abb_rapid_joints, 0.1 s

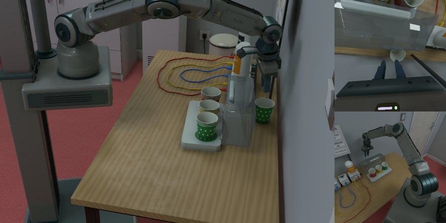R joints 42 62 47 68 -37 58 8, 703 -178 177, 15 13 -98, 9 99 14, 25. Torso joints 550. Base. Camera 163 -1371 856, 14 84 -53, 99 -15 2
MoveAbsJ [42.3,62.1,47.4,68.5,-37.1,58.4,8.1], vmax, fine, tool0;
g_MoveTo 25.4;
Set_torso [550.4];
Set_base [0.0,0.0,0.0];

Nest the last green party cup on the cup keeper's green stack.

MoveAbsJ [39.3,65.9,46.0,63.2,-37.8,58.4,7.3], vmax, fine, tool0;
Set_base [0.1,0.0,0.0];
